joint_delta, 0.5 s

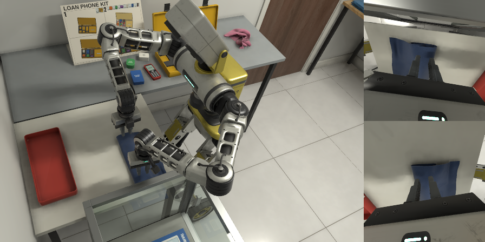R joints 104 19 -110 108 -82 72 -5, 372 -30 72, -1 0 -100, -100 0 1, 22. L joints 96 48 -103 116 90 -81 147, 390 175 72, 0 0 -100, 99 -17 0, 22. Torso joints 354. Base. Camera 698 745 1152, -41 -51 -76, -86 49 13

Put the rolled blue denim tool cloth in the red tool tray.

R493501490522480488524554 L488508493512481511510554 B500500500
